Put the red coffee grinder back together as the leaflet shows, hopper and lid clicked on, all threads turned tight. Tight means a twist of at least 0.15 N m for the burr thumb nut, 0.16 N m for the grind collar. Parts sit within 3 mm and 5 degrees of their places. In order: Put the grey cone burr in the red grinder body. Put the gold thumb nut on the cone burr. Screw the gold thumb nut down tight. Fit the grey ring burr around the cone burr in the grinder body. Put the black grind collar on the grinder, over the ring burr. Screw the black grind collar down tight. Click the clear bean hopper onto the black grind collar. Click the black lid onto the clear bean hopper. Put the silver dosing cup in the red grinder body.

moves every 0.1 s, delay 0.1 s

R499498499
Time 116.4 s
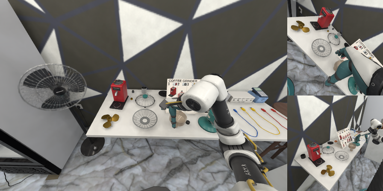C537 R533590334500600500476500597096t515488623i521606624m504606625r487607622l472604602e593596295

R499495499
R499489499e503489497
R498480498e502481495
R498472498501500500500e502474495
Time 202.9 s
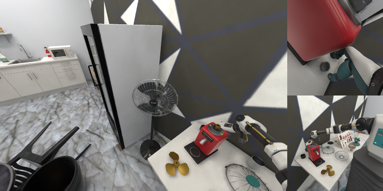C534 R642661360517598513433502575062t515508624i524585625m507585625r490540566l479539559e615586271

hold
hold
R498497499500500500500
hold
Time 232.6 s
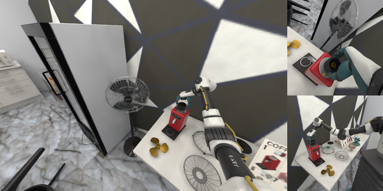C534 R575616394500600500420500560052t515512624i524579625m506579625r490543556l478542551e580594308

R500500499500553500500
R500500499500555500500
R500499499500555500500
R500500499500555500500
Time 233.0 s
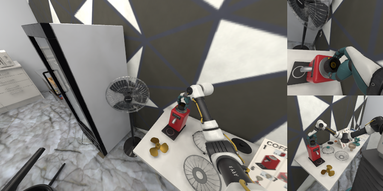C534 R575616394500600500478500598052t515512624i524580625m506580625r490543556l478542551e580605301

R500500499500554499500
R500499499500555499500
R500500498500554499500
R500500498499554500500
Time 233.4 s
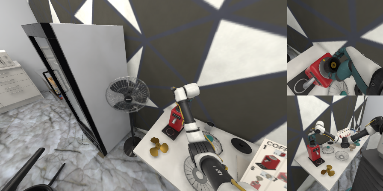C534 R576616394500600501550500586052t515512624i524579625m506579625r490543556l478542551e562610304

R500499498499555500500
R500499498499555499500
R500499498500554499500
R500499498500547499500
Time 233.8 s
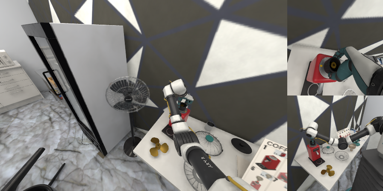C534 R576616394499600500596501529052t515512624i524579625m506579625r490543556l478542551e548602313

R500499498500540499500
R500499498500535500500
R500499498500525500500
R500499498500512500500
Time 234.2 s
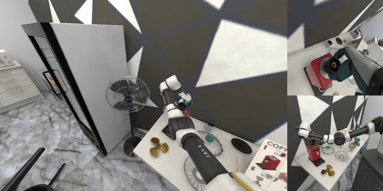C534 R576616393500600501594500467052t514512624i524579625m506579625r490543556l478542551e542583324

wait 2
Rt503515499i499494499m500495499
Rt501507500i499497500m500498500
Rt500499500i500501500m500501500
Rt500498500i500503500m500503500
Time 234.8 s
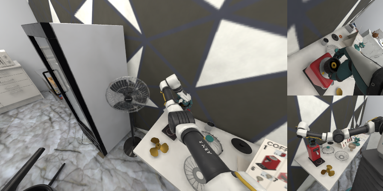C534 R576616393500600500592500461054t514510624i524579625m506579625r490543556l478542551e542581324

R499499498t500496500i500505500m500505500
Rt501495500i500507500m500507500r500499502l500499501
Ri500505500m500505500r500500504l501498505
Rt501500500r500499503l500499504
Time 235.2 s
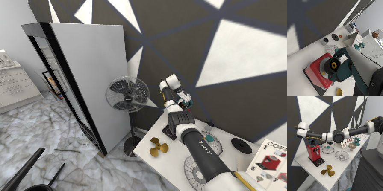C534 R576617393500600500592500462065t514506624i524586625m506586625r490542557l478541552e541582324

Rr500498506l500499503
R499497498500490500500l500500502
R499497499500477500500r500500503
R500498498500468500500r500500502l501500502
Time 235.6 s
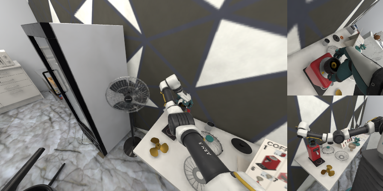C534 R576617393500600500595500470065t515506624i524587625m506587625r490540564l478540556e542584323

R500497499500460500500r500500502
R499498499500453500500l500500502
R499498499500447500500l500500502
R499498499500446499500
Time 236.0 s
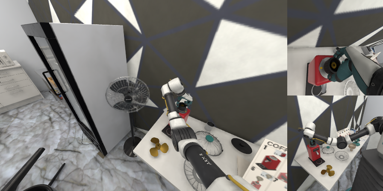C534 R576617393500600500593500536065t515506624i524587625m506587625r490541566l478540559e548604312

R499497499500445499500
R499498499500445500500
R499498499500445500500
R499498499500445500500
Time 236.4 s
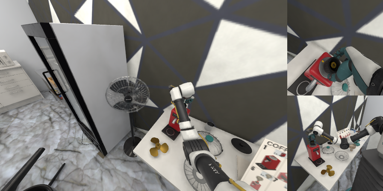C534 R576616394501600500543500590065t515506624i524587625m506587625r490541566l478540559e564610303

R498498499500445501500
R498497499500445501500
R499497498500445501500
R500497499500446501500
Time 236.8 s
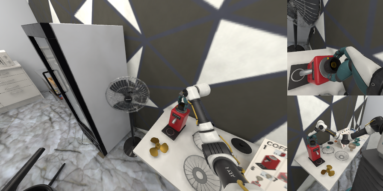C534 R575617394501600500477500597065t515506624i524587625m506587625r490541566l478540559e577607300

R500497499499447501500
R499497499500449501500
R498498499500454501500
R499498498500464500500
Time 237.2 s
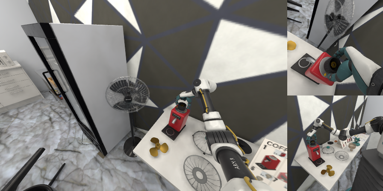C534 R575616394500600500415500552065t515506624i524587625m506587625r490541566l478540559e579592310

R499497498500473500500
R500497498500478500500
R499498498500479500500
R498498497500482499500
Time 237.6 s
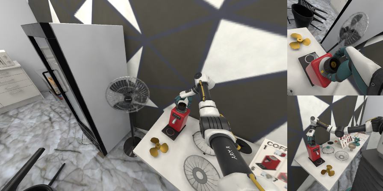C534 R575616394500600500403500524065t515506624i524587625m506587625r490541566l478540559e574583317

hold
hold
R500498497501500500500
hold
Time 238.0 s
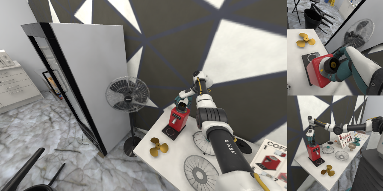C534 R575616393501600500401501511065t515506624i524587625m506587625r490541566l478540559e570574321

hold
hold
hold
R497498497
hold
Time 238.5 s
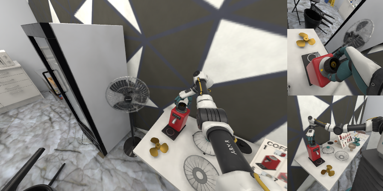C534 R575616394500600500401500511065t515506624i524587625m506587625r490541566l478540559e570575321

R498498496
hold
hold
hold
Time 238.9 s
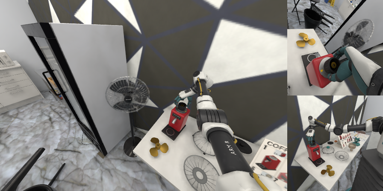C534 R575616393500600500401500511065t515506624i524587625m506587625r490541566l478540559e570576321

Rt500506500i500494500m500495500
hold
Rt500505500i500494500m500495500
Rt500499500i500495500m500495500
Rt500502500i500499500m500499500
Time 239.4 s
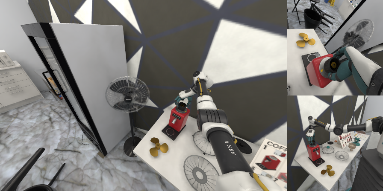C534 R575616393500600500401500511056t515510624i524581625m506582625r490541566l478540559e570576321

Rt501510500i500496500m500497500r500500499l500500499
Rt501517499i499494500m500495499r500500497l501500497
Rt501519498i499492499m500493498
R499498498500505500500t501519497i499490499m500491498r500500497l501501498
R499498498500514500500r500500497l500500498
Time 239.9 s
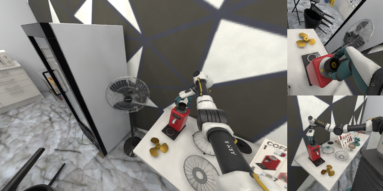C534 R575616393500600500401500512053t515512624i524580625m506580625r490540563l479540557e571577320

R499498498500522500500l500500498
R499498497500524500500r500500497l500500498
R499498497500526500500
R499499498500535500500t502518498r500501497l500501498
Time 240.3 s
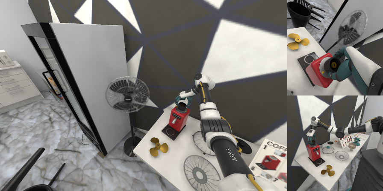C534 R575616393500600500408500539052t514513624i524580625m506580625r490540560l479540554e578590312

R499499498500545500500
R499499498500551500500
R500499498500554500500t503518498r499501498l500501498
R500499498500556500500
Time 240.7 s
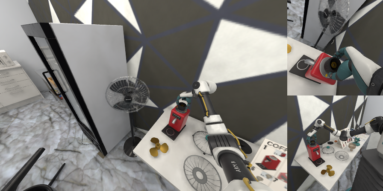C534 R575616393500600500440500580052t514513624i524580625m506580625r490541558l478541552e583599303

R500499498500555500500
R500499498500555499500
R500499498500555499500
R500499498499556499500
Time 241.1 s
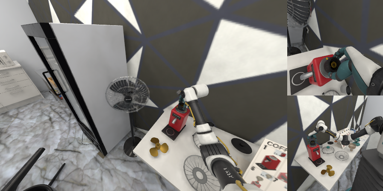C534 R575616393500600501521499598052t515513624i524580625m506580625r490542556l478542551e568610301

R500499498499556500500
R500499498499556499500
R500499498499555499500
R500499498499554499500
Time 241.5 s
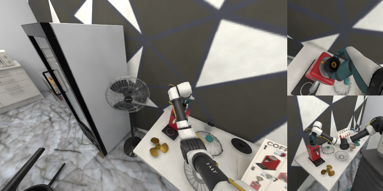C534 R576617393499600501578500563052t516513624i524580625m506580625r490542556l478542551e554608308

R500499498500553500500
R500499497500548499500
R500498497500540499500
R500499498500535500500
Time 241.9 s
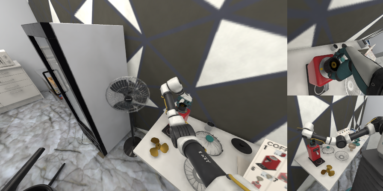C534 R576617393500600500600500496052t516512625i524580625m506579625r490542556l478542551e544595318

R500499497500525500500t499519497m500493499r500501500
hold
hold
hold
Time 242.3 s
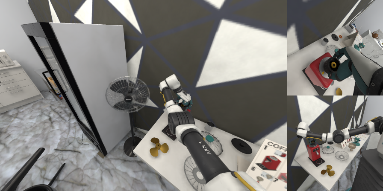C534 R576617393501600500592499461052t516512624i524579625m507579625r490543556l478542551e541582323

Rt500513499i499494499m500496499
Rt500503500i500499500m500499500
Rt500499500i500502500m500502500
Rt500497500i500504500m500504500
Rt499495500i500507500m500508500r500499501l500500501
Rm500506500r500500503l500498504
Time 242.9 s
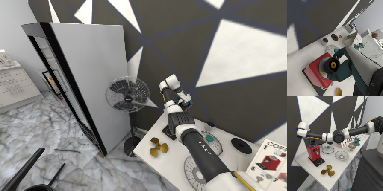C534 R576617392501600500592499462061t516507625i524583625m507583625r490542556l478542551e541583323

R499498499t499498500r500499503l500499503
Rt499501500r500498507l501498505
R499498499500496500500r500499505l500500503
R499498499500484500500l500500503
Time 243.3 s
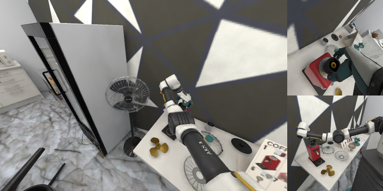C534 R576617393501600500592499462066t515506625i524587625m507587625r490540562l478540556e541582323

R499498499500471500500r500500502l500500502
R499498498500462500500r500500502
R499498498500455500500l501500501
R499499498500449500500r500500501l501500501
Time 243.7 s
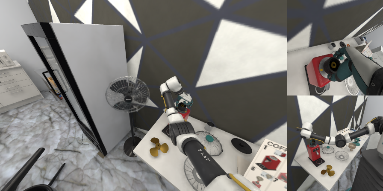C534 R576617393501600500600499502065t515507625i524587625m507587625r490541565l478540558e543594318

R499498499500445500500
R500497499500445500500l500499501
R499497499500445500500
R499498499500445500500
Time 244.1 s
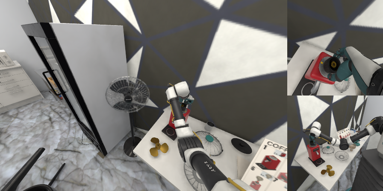C534 R576617393501600500572500570065t515507625i524587625m507587625r490540566l478539559e553608308

R498498499500446500500
R499498499500446501500
R498498499500446501500
R499497499500445501500
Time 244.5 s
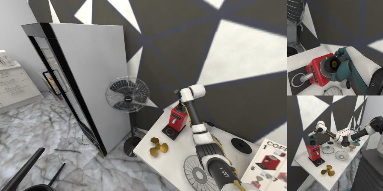C534 R575617393501600500504500600065t515507625i524587625m507587625r490540566l478539560e572610301

R499498499500445501500
R499497499499446501500
R499497499499448501500
R499497499500451501500
